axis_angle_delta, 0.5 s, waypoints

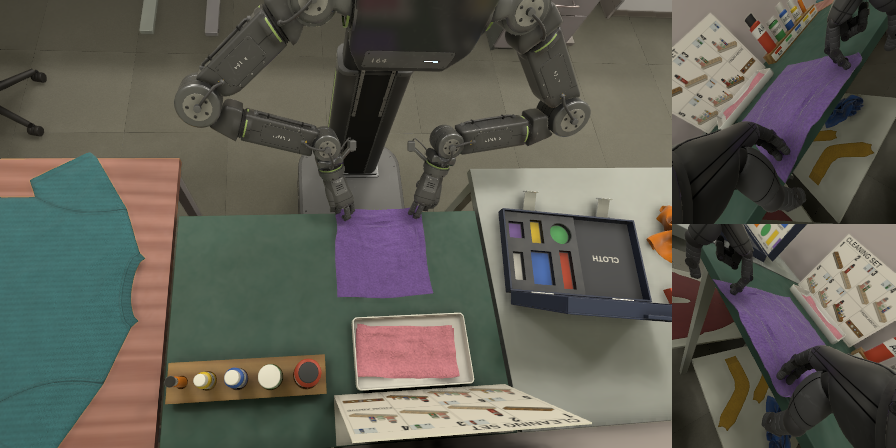R 320 -123 794, 0 0 -100, 91 41 0, 44, tips 13 12 104, 21 66 106, 4 70 106, -8 33 56, -18 33 50. L 319 83 793, 0 0 -100, -95 31 0, 43, tips 13 -12 104, 20 -68 105, 5 -69 105, -8 -34 55, -18 -33 50. Base. Camera 766 -261 1814, -36 11 -93, 6 99 9

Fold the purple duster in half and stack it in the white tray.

right position: -0.6 0.3 -0.4; rotation: 0.41 -0.91 0.00 23.0; gripper: 4.2; thumb: 0.0 -0.1 0.0; index: -0.1 0.1 -0.1; middle: 0.2 -0.3 0.0; ring: 0.0 0.1 -0.1; little: 0.0 0.0 -0.1
left position: -0.6 -0.2 -0.3; rotation: -0.32 -0.95 0.01 23.2; gripper: 4.2; thumb: 0.0 0.0 0.0; index: 0.0 0.1 0.0; middle: 0.0 0.2 0.0; ring: 0.0 0.0 0.0; little: 0.0 0.0 0.0
base: 0.0 0.0 0.0
